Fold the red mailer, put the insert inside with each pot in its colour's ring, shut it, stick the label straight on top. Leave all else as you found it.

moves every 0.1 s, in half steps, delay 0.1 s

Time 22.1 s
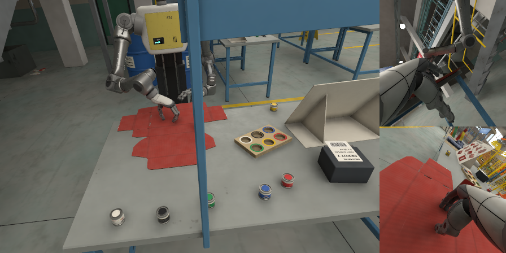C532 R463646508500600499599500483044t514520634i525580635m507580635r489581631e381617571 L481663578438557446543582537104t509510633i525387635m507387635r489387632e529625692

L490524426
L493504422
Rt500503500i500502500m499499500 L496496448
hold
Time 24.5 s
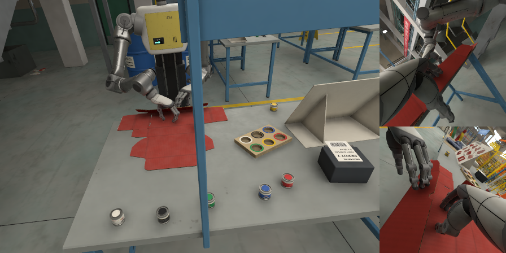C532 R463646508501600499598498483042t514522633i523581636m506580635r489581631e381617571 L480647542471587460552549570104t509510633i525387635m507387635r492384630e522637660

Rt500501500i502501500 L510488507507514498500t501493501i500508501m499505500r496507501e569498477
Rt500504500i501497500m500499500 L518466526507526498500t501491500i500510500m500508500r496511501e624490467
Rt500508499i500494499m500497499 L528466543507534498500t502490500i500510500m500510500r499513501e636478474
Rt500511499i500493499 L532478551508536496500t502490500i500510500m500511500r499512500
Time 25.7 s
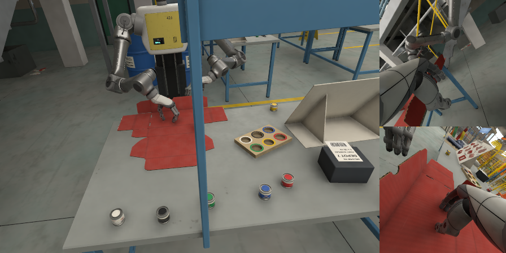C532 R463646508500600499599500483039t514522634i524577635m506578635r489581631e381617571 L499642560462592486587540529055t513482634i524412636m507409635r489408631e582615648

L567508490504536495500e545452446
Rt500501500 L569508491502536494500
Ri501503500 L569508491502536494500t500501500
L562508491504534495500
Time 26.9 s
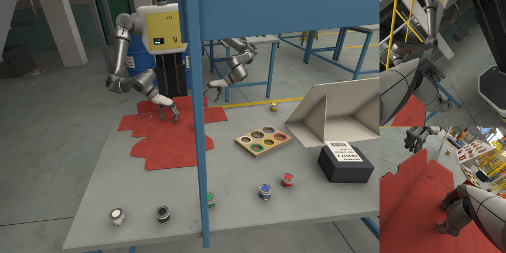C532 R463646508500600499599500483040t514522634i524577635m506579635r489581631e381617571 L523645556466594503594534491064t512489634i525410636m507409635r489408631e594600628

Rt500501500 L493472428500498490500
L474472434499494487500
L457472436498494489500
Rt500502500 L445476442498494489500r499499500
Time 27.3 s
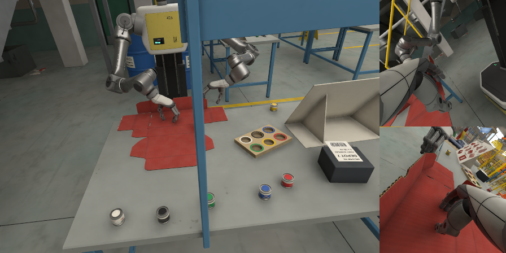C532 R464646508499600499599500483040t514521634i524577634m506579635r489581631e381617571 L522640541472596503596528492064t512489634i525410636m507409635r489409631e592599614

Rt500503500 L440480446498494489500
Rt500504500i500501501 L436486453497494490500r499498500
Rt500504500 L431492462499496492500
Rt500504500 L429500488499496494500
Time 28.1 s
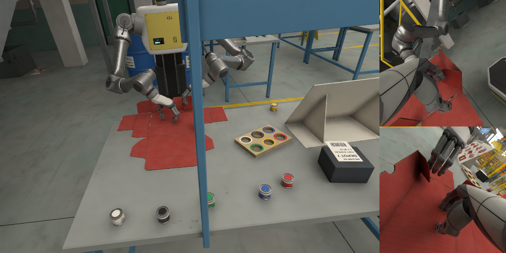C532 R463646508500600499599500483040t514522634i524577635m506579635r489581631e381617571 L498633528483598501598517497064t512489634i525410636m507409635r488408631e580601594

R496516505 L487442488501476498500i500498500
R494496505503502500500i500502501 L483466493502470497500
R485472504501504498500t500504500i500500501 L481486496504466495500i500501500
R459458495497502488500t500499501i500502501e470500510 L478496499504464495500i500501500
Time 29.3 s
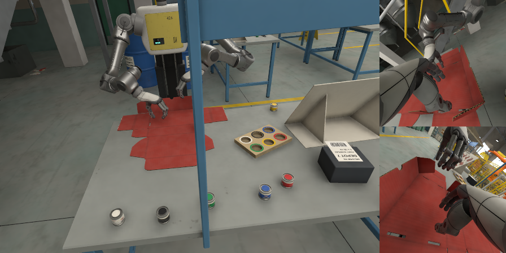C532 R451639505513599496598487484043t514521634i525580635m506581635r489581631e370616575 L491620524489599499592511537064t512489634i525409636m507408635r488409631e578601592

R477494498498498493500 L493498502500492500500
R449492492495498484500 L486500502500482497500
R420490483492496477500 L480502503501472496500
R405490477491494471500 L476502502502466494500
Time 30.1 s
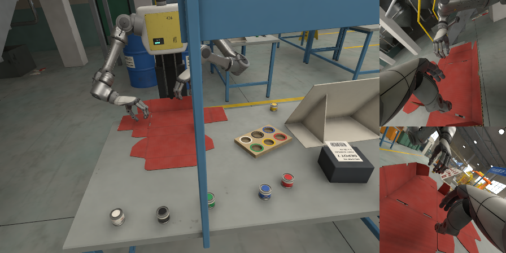C532 R428635496540591488591459491043t514521634i525580635m506581635r489581631e357615582 L485621524494600498576506564064t512489634i525409636m507408635r488409631e570608591

R461520429492496474500 L480508500502464494500
R474546448493496482500 L480512500502466494500
R487542473496498492500 L482530501499470494500
R496518492 L486552505494478495500
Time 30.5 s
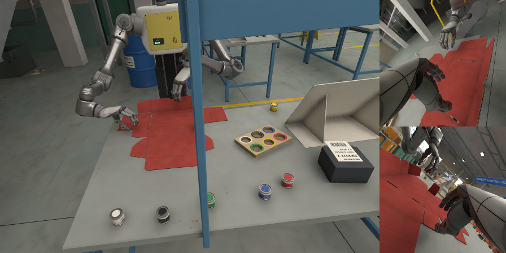C532 R419640482558580485581442498043t514521634i525580635m506581635r489581631e362611573 L481623524498600499557502582064t512489634i525409636m507408635r488409631e560614590

L492570507490488497500
L498580506488496499500
L500578507
L500570510
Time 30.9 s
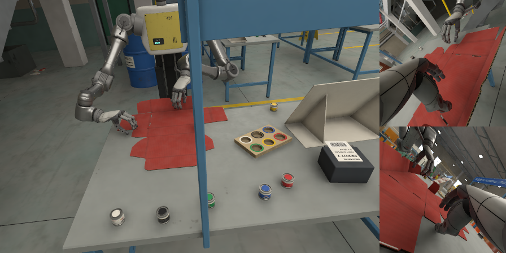C532 R418642481558580485581441498043t514521634i525580635m506581635r489581631e363610571 L479636524500600493547506588064t512489634i525409636m507408635r488409631e556621598

L501552513490500500500
L501532516478500499500
L501516516480500497500
Lm500501500
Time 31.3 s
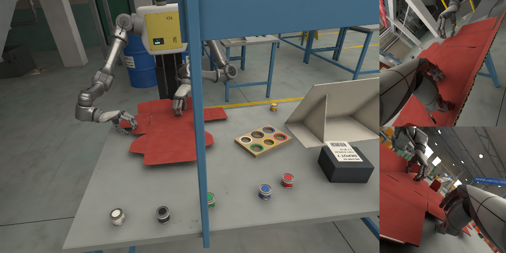C532 R418642481558580485581441498043t514521634i525580635m506581635r489581631e363610571 L479646525501599485547513587064t512489634i525409635m507408635r488409631e556625607

hold
L502514501
L503514502500500500500t500502500m500502501
hold
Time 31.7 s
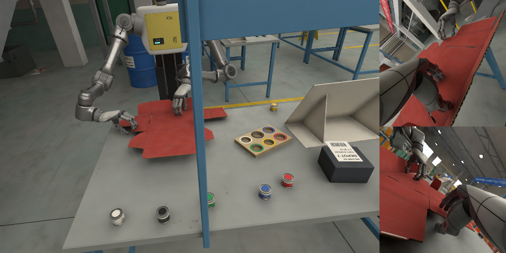C532 R418642481558580485581441498043t514521634i525580635m506581635r489581631e363610571 L479646526502598481548516586064t512489634i525409635m506408635r488409631e556626610

R502498501
R503498502
Lt500502501
R502498501 Li501501500
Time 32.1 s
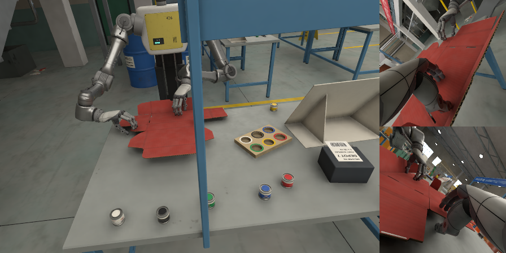C532 R418642481558580485581441498043t514521634i525580635m506581635r489581631e363610571 L479646526502598480548517586064t512489634i525409635m506408635r488409631e556626610

hold
L503514502
R506498502
R523498502 Lt500503500
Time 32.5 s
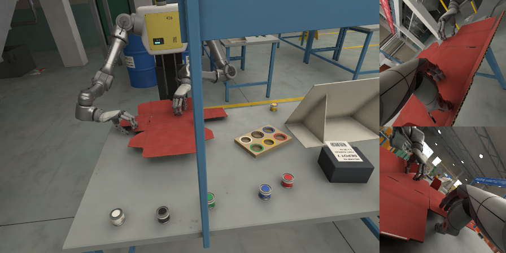C532 R418642481558580485581441498043t514521634i525580635m506581635r489581631e363610571 L479646526502598480548517586063t512489634i526409635m506409635r488409631e556626610

R539498501 Li499500500
R547496500 Lm500502501
R546490502499502502500 L503514502504500501500
R546472504498502509500 L504514501516500502500
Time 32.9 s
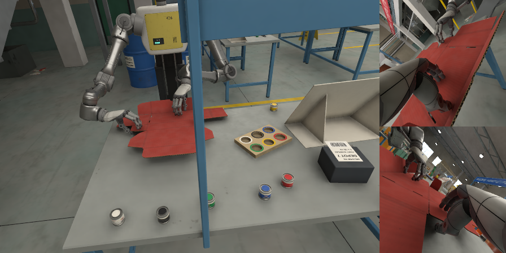C532 R425642481558580485581441498043t514521634i525580635m506581635r489581631e366612571 L479646526502598480548517586064t512489634i525409635m506409635r488409631e556626610

R548456508501500513500 L504512498525500503500
R553452512501500508500 L504512498529500501500m501502500
R558460513 L503512500529500501500
R561472512 L504512501529502501500
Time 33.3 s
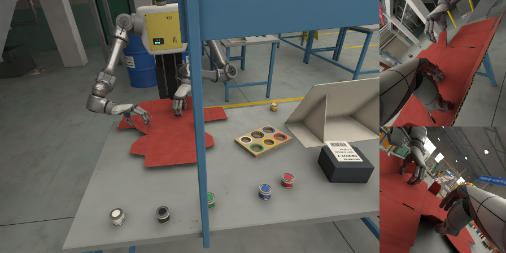C532 R435635482552584485585447497044t514520634i525580635m506581635r489581631e367612571 L479646526500600494548506588064t512489634i525409635m506409635r488409631e556624604

R564486510 L503512502526502502500t499503500
R567506507t501503500 Lt500500499
R564522505 L502514507t500499500
R555538506 L501514508507500498500t500498500i501500500m501503502
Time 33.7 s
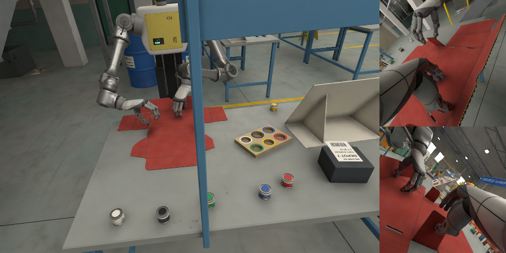C532 R448632484552584485585447497045t513520634i525580635m506581635r489581631e373614570 L479646525499600507548494588066t512491634i524409635m506408634r488409631e555622598

R541540505t501503499
R522526504
Lm501503503
R500500500
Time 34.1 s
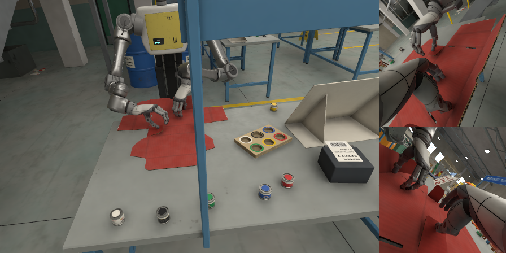C532 R457640484552584485585447497041t514523634i525580635m506581635r489581631e379616570 L479646525499600507548494588065t512490634i525409635m506408634r488409631e555622598

Rt500499500
Rt500498501 L502516507i499500500
Lm501503502
Rt499497501
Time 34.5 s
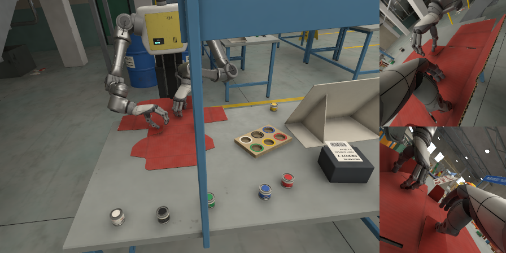C532 R457640484552584485585447497041t514523634i525580635m506581635r489581631e379616570 L479645525499600507548495588065t512489634i525409635m506409635r488409631e555622598

Lm501503502
R499500502
Rt500498500
hold
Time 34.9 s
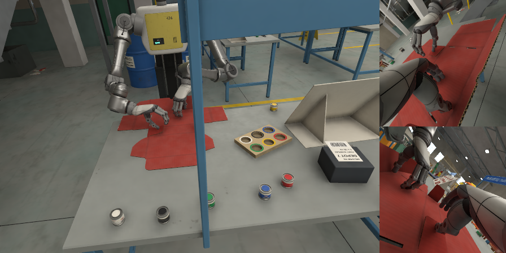C532 R457640484552584485585447497042t514522634i525580635m506581635r489581631e379616570 L479645525499600507548495588064t512489634i524409635m507409635r488409631e555622598

hold
R493488500504496511500t500502500i500498500m500498500r500497500 L500496503507510500500t500502500i500497500m501500502r500497500
R484476501510494520500t501505500i500495500m500495500r500495500 L500478497506522499500t499506500i500494500m501495502r500494500
R482470501512492521500r500495500 L498476489503530500500t499509500i500491500m501490501r500491500
R480472503512492521500t501505500i500495500m500495500r500495500 L497484483499536502500t498511500i500490500m499488499r500489500
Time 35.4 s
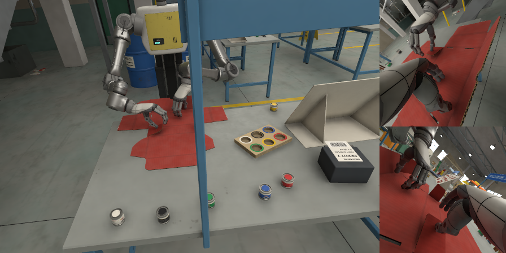C532 R455638484547588489588453497039t514523634i525578635m506579635r489578631e377613568 L479644525500600508554493584068t512491634i525406635m507408637r488406631e557620596

R478480506513490522500t501504500i500495500m500495500r500495500 L497494483496538502500i500492500m499491498
R474486505515490523500t501504500i500495500m500495500r500495500 L497498483496540502500
R472490504515492521500t501504500i500495500m500495500r500495500 L499498482495540504500
R473492503515494521500t501504500i500495500m500495500r500495500 L497498480495538504500
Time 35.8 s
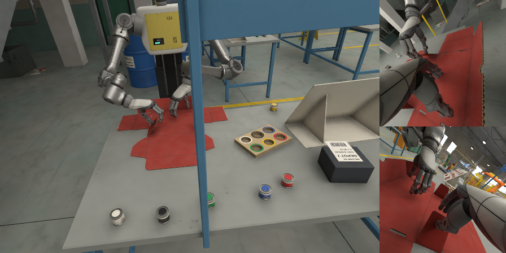C532 R450634485532595500595468499027t515529634i525571635m506572635r489572631e375606561 L478642521501600506575495566091t510502634i525395635m507396636r488395631e561613589

R475494504515492521500t501504500i500495500m500495500r500495500 L497498483493538502500
R475496504516492522500t501504500i500495500m500495500r500495500 L497498483493538502500
R478498503515494523500t501504500i500495500m500495500r500495500 L499508484496532502500
R483502503513494522500t501504500i500495500m500495500r500495500 L499520487499524502500
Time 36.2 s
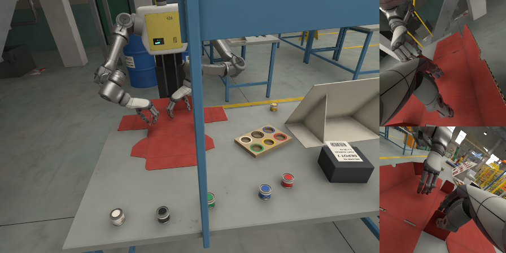C532 R443633486517598512598482502016t516533634i525565635m506566635r489566631e374598555 L478642517501600501591499542091t510503634i525395635m507395635r488395631e564606583

R486504502513494522500t501504500i500495500m500495500r500495500 L499528494499514502500
R488504503513494519500t501504500i500495500m500495500r500495500 L500530500
R492502504508496513500t501504500i500495500m500495500r500495500 L500520503
R496500502t501504500i500495500m500495500r500496500 L502518504
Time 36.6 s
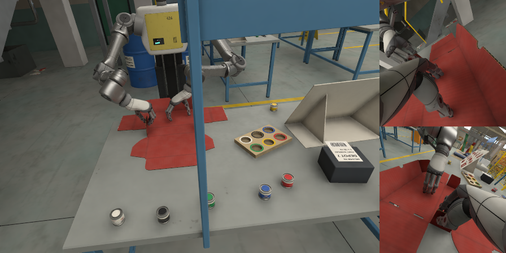C532 R439634486501597523600497505005t516538634i525559636m506560636r489559632e378592549 L477646514499600499595501531091t510503634i525395635m507396634r488395631e564605581

Rt501504500
Rt500504499i499497499m500499499r500496500
Rt501511496i498495497m500498498r500495500 Lt500499500m500498502
Rt502517493i498492496m500497497r500497498
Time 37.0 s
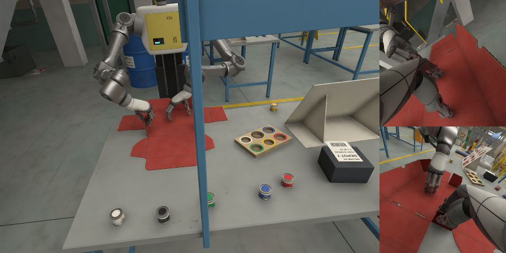C532 R438634487499597524600500506000t517540635i525556636m506556636r489556632e378591548 L477646514499600499595501531091t510503634i525395635m507397634r488395631e564605581

Rt502518493m500496498r500495498
Rt502517494i499491497 Lm499497502
Rt501517494r500496498 Lt500498499m499497502
R499496512497502500500t501517494m500496498r500495498
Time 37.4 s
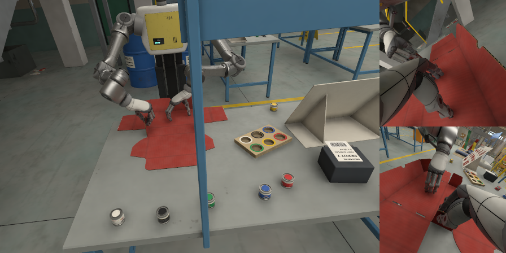C532 R439635487499597524600500506000t517541634i525555635m506556635r489555632e378591548 L477646514499600499595501531091t510503634i525395635m507397635r488395631e564605581

R497492530493502500500t501517494 Lm499496502
R495494544487504501500t501517494r500496498 Lt500497501
R498498550486508499500t502518494m500497499
R502506551483514500500t502518493
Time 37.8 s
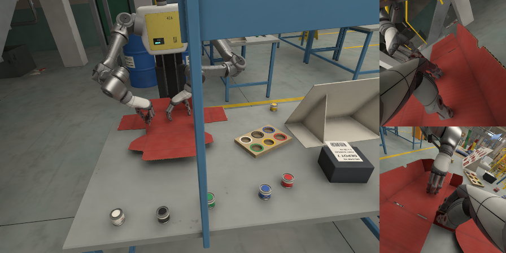C532 R438634491499598518600500504000t517540634i525555635m507555634r488554632e373596553 L477646515498600499595502531092t510503633i525395635m508396635r488395631e564605581

R506512549480520500500t502518493 Lm496497502
R511520546479524502500t502518493r500498499 Lt501496501m496498502
R513526539479524502500t501517494 Lm496498502
R513528532478526503500t501517494 Lm496499502
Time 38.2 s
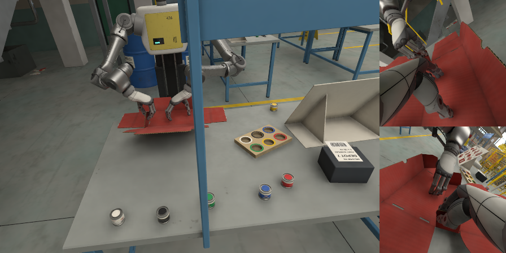C532 R439635499499600503600501491000t517541634i526555636m507555635r488555632e364605565 L477646515498600499595502530092t510503633i525395635m508394636r488395631e564605581

R514530528475526504500t501516494i497491496r501496498
R513530522476526505500t501516494 Lm496501501
R514530518478526506500t501516495
R514530515477528508500t501515495i498489496r500496498
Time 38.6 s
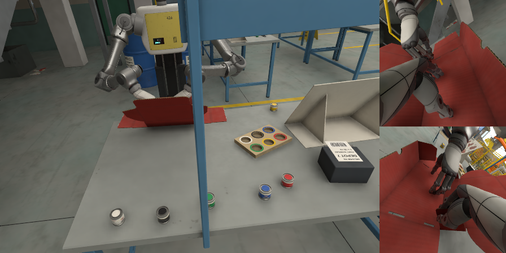C532 R442639504495599485596500472000t517542633i525556636m507556635r489555632e364614576 L477646515498600499595502530092t510503634i525395635m507393636r488395631e564605581

R513530512478526509500t501515494 Lm497502501
R508532509482518507500t501515494i498489495
R505532506489508504500t501515495r500497499 Lm497503501
R502526504495502504500t501515495i497488495r500498499
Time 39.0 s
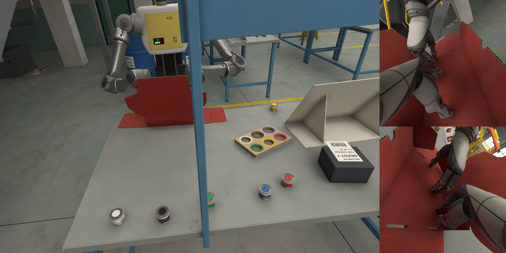C532 R444643505486595471590500456000t517542633i525556636m507556635r489554631e369622585 L477646515498600499595502530093t510503634i525395635m506393635r488395631e564605581

R499516502t501515495r500499500 Lm498504501
Rt501516495i497489496
Rt501516495 Lt501496501m498505501
Rt501516494
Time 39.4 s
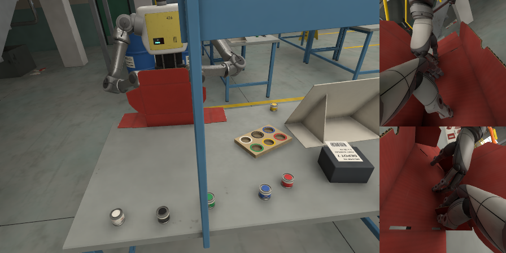C532 R445645506485594469589500455000t517542634i525557636m507555635r489553631e369624587 L477646515499600499595502530093t510503634i525395635m506393635r488395631e564605581

R498514499t502523491i497484493m499495498r500498499 L504510501t500499501i500497500m498502501r500497500
R498516499t504535482i496477488m499492495r500496498 L506488502t499503501i500494500m498497502r500493500
R498518499t504537480i495476487m499491495 L506456502502498497500t499506499i500494499m498495501r500492500
Rt505537480i496477488m499490494 L508418503501502498500t499507499i500496499m500495500
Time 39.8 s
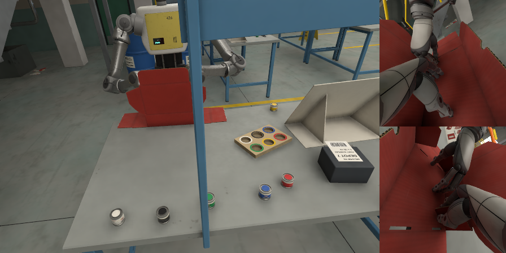C532 R445645506485594469589500455000t517542634i524556636m506554635r489552630e369624587 L477646515499600500595501531095t510503634i525391635m505393636r488392631e564605581

R497518500t505537480 L512398507500504500500m502497499
Rt505537480m500491495 L522394511499506502500i500499500
Rt505537480 L536410522498504506500
Rt505537480 L562450541495500516500
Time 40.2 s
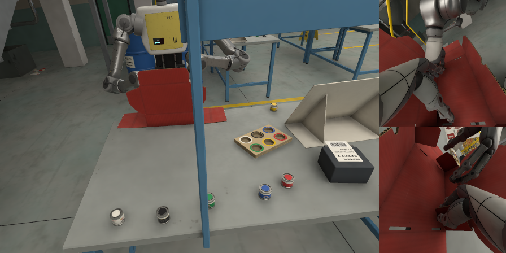C532 R445645506485594469589499455000t517543634i524556636m504554634r489552630e369624587 L480626516499600499596501528104t509510633i525387634m506388636r488386631e569596577

Rt505537480 L585490560494496525500
Rt505537480 L595516567491494528500
Rt505537480 L596526568490494530500
Rt505537480 L593528569490494530500
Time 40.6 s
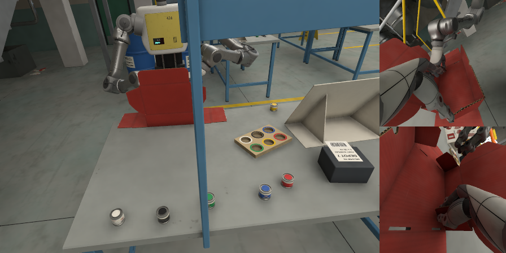C532 R445645506485594469589499455000t517543634i524556636m506554634r489552630e369624587 L495621527484598493594518529104t509510633i525388635m506388636r488386631e586596597

Rt505537480 L593528569490492530500e554492656
Rt505537480 L595530567490492530500e539488650
Rt505537480 L595530567490492530500e523488641
Rt505537480 L593530566490492530500e504498632
